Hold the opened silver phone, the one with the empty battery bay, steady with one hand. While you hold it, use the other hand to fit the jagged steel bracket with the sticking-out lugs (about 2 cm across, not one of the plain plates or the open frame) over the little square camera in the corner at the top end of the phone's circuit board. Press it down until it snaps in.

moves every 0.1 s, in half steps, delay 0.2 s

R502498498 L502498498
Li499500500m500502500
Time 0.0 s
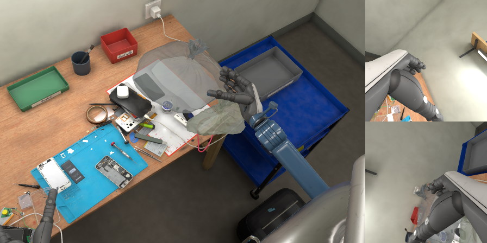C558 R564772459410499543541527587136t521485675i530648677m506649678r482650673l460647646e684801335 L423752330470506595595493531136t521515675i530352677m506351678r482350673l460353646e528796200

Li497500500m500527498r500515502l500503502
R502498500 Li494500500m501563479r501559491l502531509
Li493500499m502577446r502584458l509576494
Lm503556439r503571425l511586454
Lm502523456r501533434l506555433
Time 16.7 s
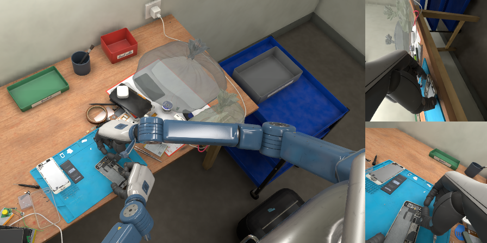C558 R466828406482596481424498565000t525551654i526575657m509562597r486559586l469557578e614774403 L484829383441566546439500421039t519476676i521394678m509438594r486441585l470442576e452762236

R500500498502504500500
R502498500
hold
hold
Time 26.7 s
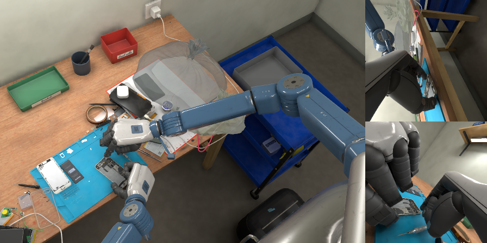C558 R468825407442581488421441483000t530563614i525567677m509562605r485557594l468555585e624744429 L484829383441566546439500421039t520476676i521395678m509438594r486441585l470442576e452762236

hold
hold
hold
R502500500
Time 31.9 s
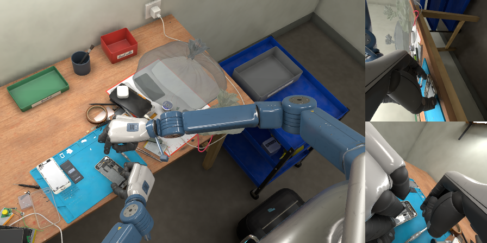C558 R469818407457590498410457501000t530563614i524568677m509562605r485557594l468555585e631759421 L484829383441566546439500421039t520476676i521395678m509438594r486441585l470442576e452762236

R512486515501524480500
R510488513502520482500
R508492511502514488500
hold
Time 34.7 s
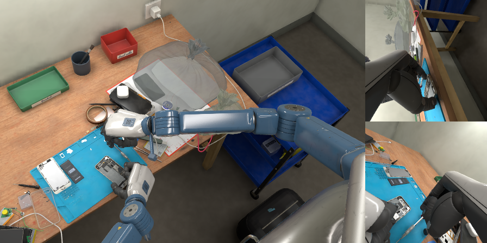C558 R472815412475597506406474521000t530563614i524568677m509562605r485557594l468555585e627765415 L484829383441566546439500421039t520476676i521395678m509438594r486441585l470442576e452762236

hold
hold
hold
hold
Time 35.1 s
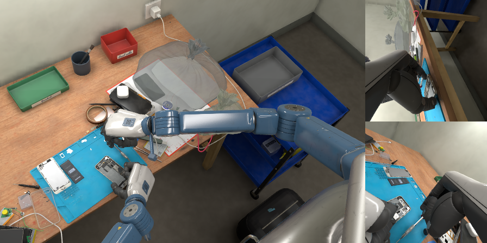C558 R472815412475597506406474521000t530563614i524568677m509562605r485557594l468555585e627765415 L484829383441566546439500421039t520476676i521395678m509438594r486441585l470442576e452762236

hold
hold
hold
hold
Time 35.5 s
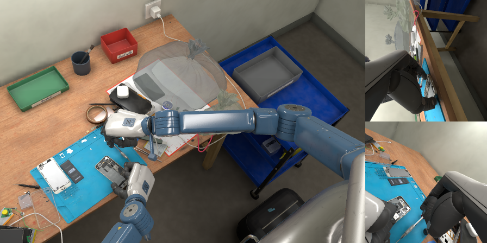C558 R472815412475597506406474521000t530563614i524568677m509562605r485557594l468555585e627765415 L484829383441566546439500421039t520476676i521395678m509438594r486441585l470442576e452762236

R501498496499492508500
R499502492500482516500
R499506490501476522500
R498506488499472524500
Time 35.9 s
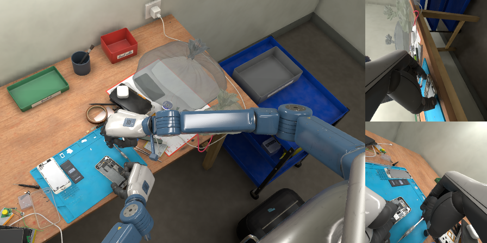C558 R471815411471596505406471518000t530563614i524568677m509562605r485557594l468555585e627765416 L484829383441566546439500421039t520476676i521395678m509438594r486441585l470442576e452762236

R498508488499472524500
R496510488497472525500
R496516488497474523500 L500502498
R497516492497478521500
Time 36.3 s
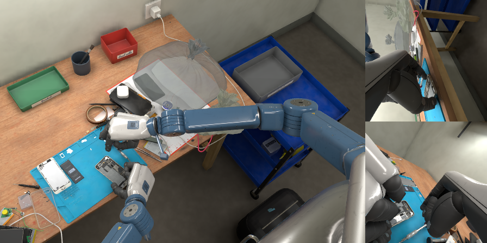C558 R469817408456590498410456499000t530563614i524568677m509562605r485557594l468555585e632762419 L484829383441566546439500421039t520476676i521395678m509438594r486441585l470442576e452762236

R499522496498482518500
R502530498500484514500e444420534
R504534497499486510500e446446517
R501526496e462474505
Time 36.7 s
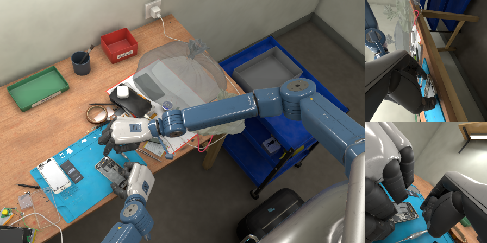C558 R468821406445583491418444486000t530563614i524568677m509562605r485557594l468555585e627747428 L484829383441566546439500421039t520476676i521395678m509438594r486441585l470442576e452762236

R502514498e478490499
hold
L502502498
hold
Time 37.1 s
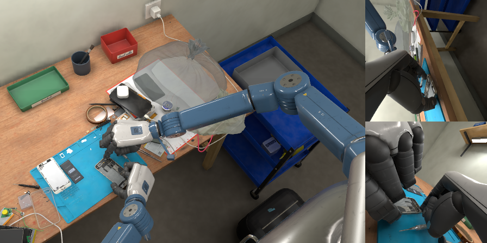C558 R468826406442581488421441482000t530563614i524568677m509562605r485557594l468555585e621742429 L484829383441566546439500421039t520476676i521394678m509438594r486441585l470442576e452762236

hold
R502502498
R502504498
R502506498
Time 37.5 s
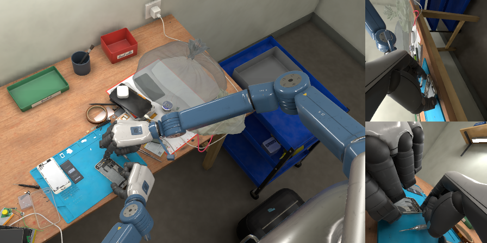C558 R468826406443581488421441482000t530563614i524568677m509562605r485557594l468555585e621741429 L484829383441566546439500421039t520476676i521395678m509438594r486441585l470442576e452762236

R502504500
Ri500499500
Ri500498499
Ri500499500
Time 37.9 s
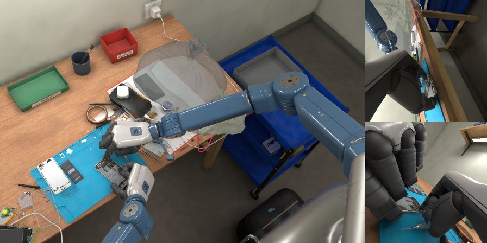C558 R467827406443581488421441482000t530563614i524568677m509562605r485557594l468555585e620742429 L484829383441566546439500421039t520476676i521395678m509438594r486441585l470442576e452762236

hold
Ri500502501
R502502498500498500500
R502502498500490500500
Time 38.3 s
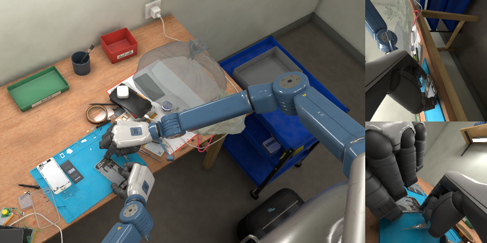C558 R467827406443581488421441482000t530562614i525567676m509562605r485557594l468555585e620742429 L484829383441566546439500421039t520476676i521395678m509438594r486441585l470442576e452762236

R500502498500482500500
R500502502500476498500
R500502502500472498500
R501502504500470498500i500499500
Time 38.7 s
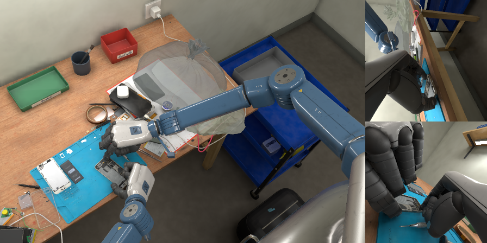C558 R467827406443580483423440476000t530563614i525569677m509562605r485557594l468555585e615736430 L484829383441566546439500421039t520476676i521395678m509438594r486441585l470442576e452762236

R500502502500470498500
R500502502502472498500i500498499
R500502502502478498500e453500478
hold
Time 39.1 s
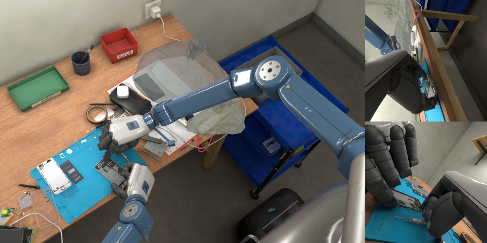C558 R467827406447580471430440461000t530563614i524569677m509562605r485557594l468555585e601725429 L484829383441566546439500421039t520476676i521395678m509438594r486441585l470442576e452762236

R504502499500496498500
R506498499i499502501
R504494499e500506498
R504488499e506506501
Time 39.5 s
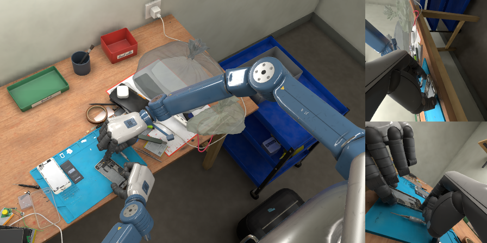C558 R467827406450581468433441456000t530562614i525567676m509562605r485557594l468555585e595724427 L484829383441566546439500421039t520476676i521395678m509438594r486441585l470442576e452762236

R504482499501504496500e511498507
R502476498501516492500i500501500e528484516
R502474498502528488500e537480523
R504474499504532485500
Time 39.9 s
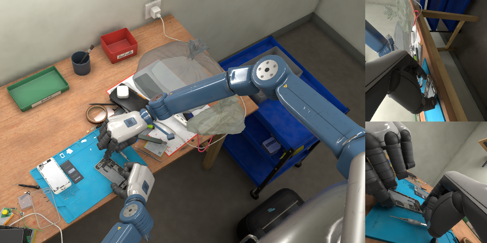C558 R467825406452582469430443457000t530562614i525567677m509562605r485557594l468555585e598723429 L484829383441566546439500421039t520476676i521395678m509438594r486441585l470442576e452762236

R504472499504534485500
R504476499502534486500i500502501
R506480501502532488500
R506480503504532487500
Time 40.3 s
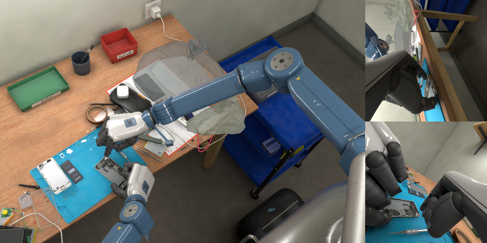C558 R467820407455588482416452474000t530562614i525565676m509562605r485557594l468555585e607720434 L484829383441566546439500421039t519476676i521395678m509438594r486441585l470442576e452762236

R509484505504532485500i499502501
R509484507504532485500e545588476
R509486509504532487500e533584471
R510490511504534487500
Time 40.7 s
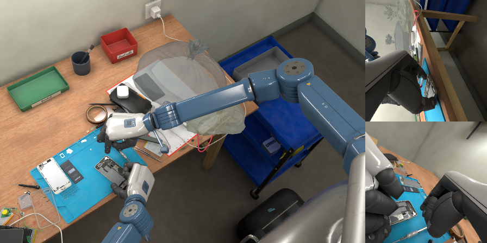C558 R469817408463593493408462494000t530562614i525567677m509562605r485557594l468555585e619731434 L484829383441566546439500421039t520476676i521395678m509438594r486441585l470442576e452762236

R508490511504532487500
R507492509505528489500
R505494507503520492500
R504500501501510496500
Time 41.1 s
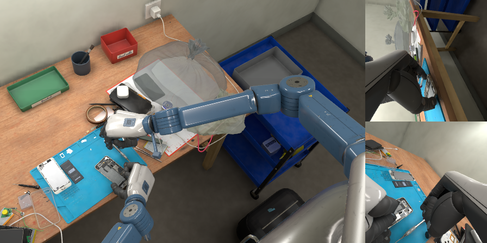C558 R471815411472596503405472515000t530563614i524568677m509562605r485557594l468555585e624744429 L484829383441566546439500421039t520476676i521395678m509438594r486441585l470442576e452762236

R500498500
R502500498502500500500
hold
hold
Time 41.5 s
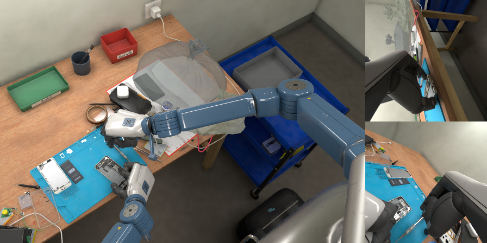C558 R472815412475597505406474521000t530563614i524568677m509562605r485557594l468555585e624747427 L484829383441566546439500421039t519476676i521395678m509438594r486441585l470442576e452762236

hold
Rt500501507i499508502
Rt498495532i497532506
Rt495466557i497559504
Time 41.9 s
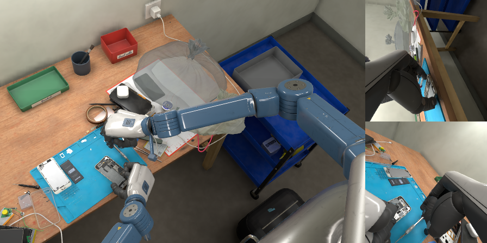C558 R472815412475597506406474521000t530563614i524568677m509562605r485557594l468555585e623747427 L484829383441566546439500421039t519476676i521395678m509438594r486441585l470442576e452762236

Rt493433553i497561499l501500500
Rt494429528i500549493
Rt497456505l502500500
Rt499482497i501511497l501500500
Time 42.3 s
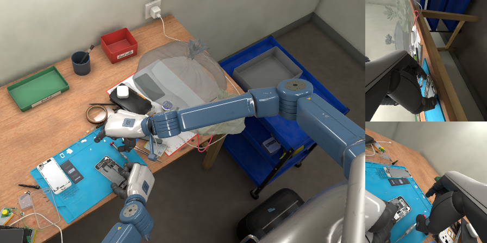C558 R472815412475597506406474521059t523516677i521631681m509562605r485557594l469555585e623747427 L484829383441566546439500421039t519476676i521395678m509438594r486441585l470442576e452762236

Rt500494498
hold
Rt500506501i500489502
Rt500511502i500488502
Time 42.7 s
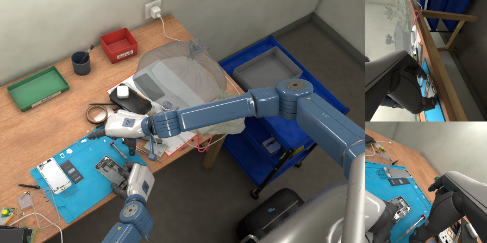C558 R472815412475597506406474521099t522485675i521649676m509562605r485557594l469555585e623747427 L484829383441566546439500421039t519476676i521395678m509438594r486441585l470442576e452762236

Rt500513501i500490501
Rt500512500i500493500
Rt500511500i500492500
Rt499510500i500491500
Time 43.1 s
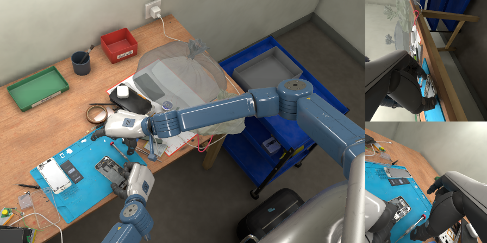C558 R472815412475597506406474521080t522497677i522636678m509562605r485557594l469555585e623747427 L484829383441566546439500421039t519476676i521395678m509438594r486441585l470442576e452762236

Rt500510500i500490500
Rt500511500i500490500
Rt500511500i500489500
Rt500509498i500489497
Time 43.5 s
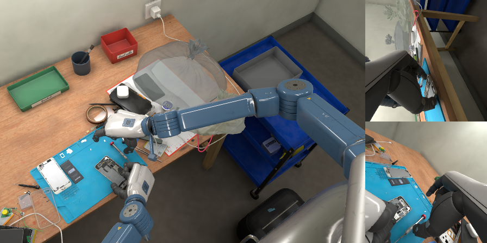C558 R472815412475597506406474521062t522510677i522624678m509562605r485557594l469555585e623747427 L484829383441566546439500421039t519476676i521395678m509438594r486441585l470442576e452762236

Rt500509493i500489491
Rt500510485i500490485
Rt500508485i501491482
Rt500503492i502491488
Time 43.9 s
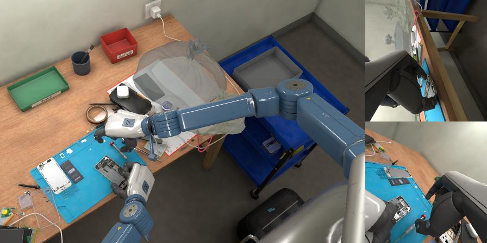C558 R472815412475597506406474521040t522523672i522608672m509562605r485557594l469555585e623747427 L484829383441566546439500421039t519476676i521395678m509438594r486441585l470442576e452762236

R500498500498502500500t501503492i502491494
R500498498496506499500t502506494i502490499
R497498496494510497500t502509495i501494500
R497498496492510497500t501510498i500495500
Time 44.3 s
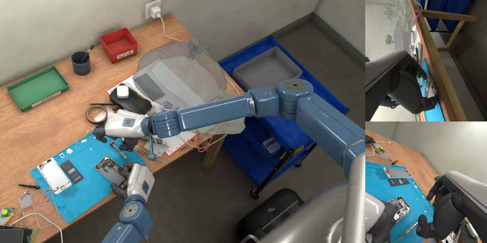C558 R472815412475597505406474522027t523530658i524597657m509561605r485557594l469555585e623747427 L484829383441566546439500421039t519476676i521395678m509438594r486441585l470442576e452762236

R496498497492510499500t501508500i500496500
R497498496492510499500t500504500
R497500496494510497500
R498500498494510497500t500501499
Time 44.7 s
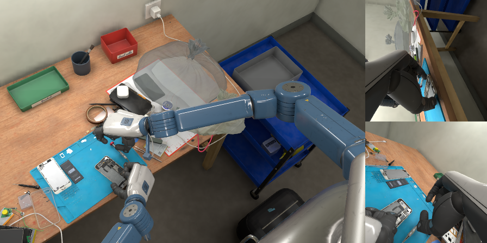C558 R471815411477597501408477531013t524541655i525590657m509561605r485557594l469555585e622749426 L484829383441566546439500421039t519476676i521395678m509438594r486441585l470442576e452762236

R498498498492512497500t500502500
R497498496492512499500t500503500
R497498496494510499500t501502499i501495498m500501500r500500499l501500499
R497498496494510497500t500501500i500499500r501500500l501500500
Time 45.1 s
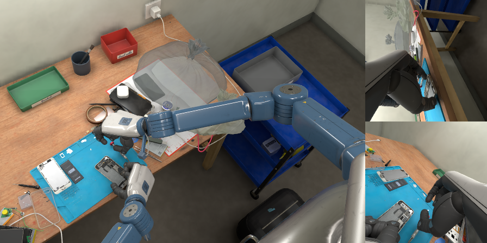C558 R470816410479598497410482539011t524543655i525589657m509561605r485557594l469555585e620750424 L484829383441566546439500421039t519476676i521395678m509438594r486441585l470442576e452762236

R498498498494510497500t500501499i500498499e483498496
R498498498492510499500t500500501i500501500m500500501r500500501
R498498498492510499500
R497498496494510497500i500501500
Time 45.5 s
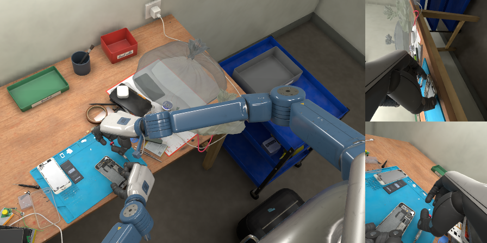C558 R469816409480598494413485547008t524545654i525587656m509562605r486557594l470555585e618751423 L484829383441566546439500421039t520476676i521395678m509438594r486441585l470442576e452762236

R497498496494510497500
R497500496494510497500
R498500498492510497500
R498498498492510499500
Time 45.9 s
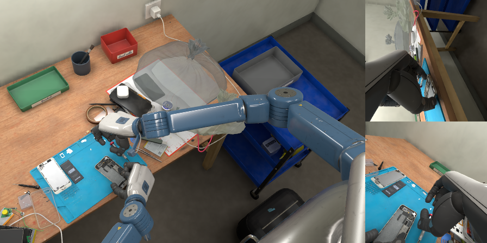C558 R468816409481598489416490554009t524545655i525588656m509562606r486557594l470555585e616752422 L484829383441566546439500421039t519476676i521395678m509438594r486441585l470442576e452762236

R498498498492510499500
R497498496494510497500
R497498496494510497500
R497498496494510499500
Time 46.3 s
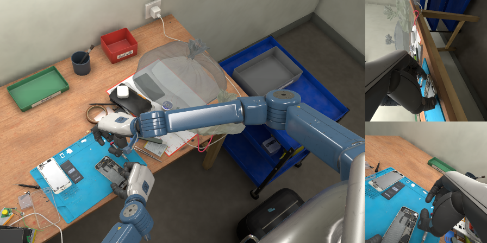C558 R467816408481597485420494560009t524545655i525588656m509562606r486557594l470555585e614754420 L484829383441566546439500421039t519476676i521395678m509438594r486441585l470442576e452762236

R497504496494508499500
R497512494
R497520492
R497522492
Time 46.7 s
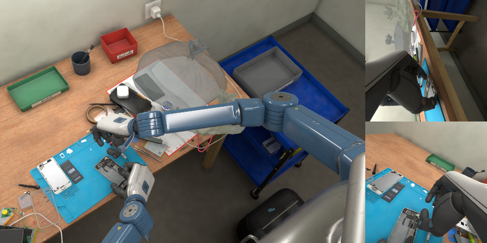C558 R466817407482597481424498565009t524545655i525588656m509562606r486557594l470555585e612755419 L484829383441566546439500421039t519476676i521395678m509438594r486441585l470442576e452762236

R497522492e489506491
R499524494e491506491
R499524496e493508491
R501526496
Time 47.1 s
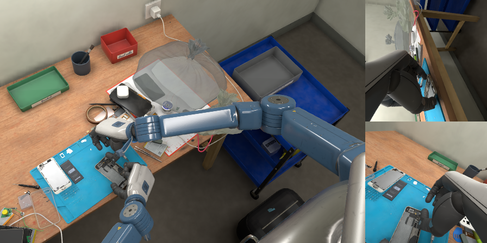C558 R465822406482597481424499565009t524545655i525588656m509562606r486557594l470555585e610757417 L484829383441566546439500421039t519476676i521395678m509438594r486441585l470442576e452762236

R502522498
R502518498
R500510498
R502504498
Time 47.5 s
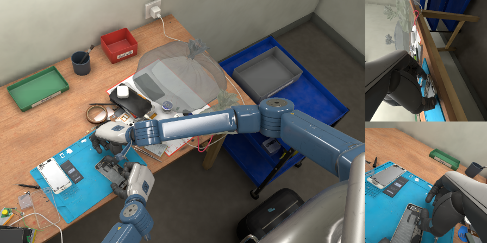C558 R465828405482597481424499565009t524545655i525588656m509562606r486557594l470555585e610759415 L484829383441566546439500421039t519476676i521395678m509438594r486441585l470442576e452762236

hold
hold
hold
hold
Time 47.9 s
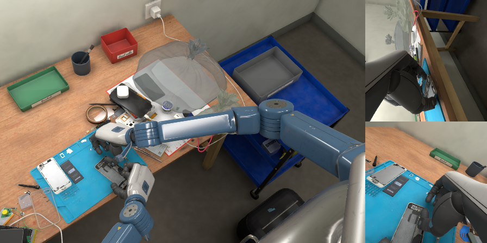C558 R464829405482597482424498565009t524545655i525588656m509562606r486557594l470555585e610760415 L484829383441566546439500421039t519476676i521395678m509438594r486441585l470442576e452762236

hold
R502498502
hold
hold
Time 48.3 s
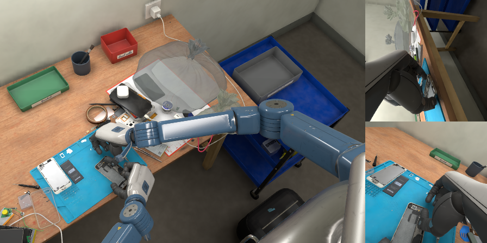C558 R464829405482597482424498565009t524545655i525588656m509562606r486557594l470555585e610760415 L484829383441566546439500421039t519476676i521395678m509438594r486441585l470442576e452762236

R504496499
hold
hold
R502504500
